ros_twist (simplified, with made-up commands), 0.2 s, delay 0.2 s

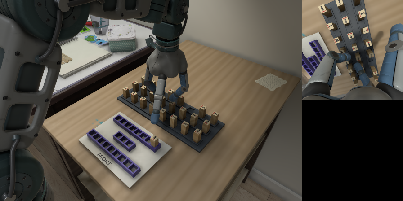R 631 -74 83, -1 0 -100, 45 -89 -1, 21, tips 0 -20 157, 124 0 138, 0 20 157, -124 0 138. Base. Camera 236 -398 499, 54 53 -65, 68 -73 -3

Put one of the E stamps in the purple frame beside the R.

twist: {linear: {x: 0.070, y: 0.038, z: -0.017}, angular: {x: -0.01, y: -0.03, z: -0.60}}
gripper: {position: 0.021}
thumb: {thumb_x: 0.000, thumb_y: 0.000, thumb_z: 0.000}
index: {index_x: 0.000, index_y: 0.000, index_z: 0.000}
middle: {middle_x: 0.000, middle_y: 0.000, middle_z: 0.000}
ring: {ring_x: 0.000, ring_y: 0.000, ring_z: 0.000}
cmd_vel: {linear: {x: 0.000, y: 0.000}, angular: {z: 0.00}}
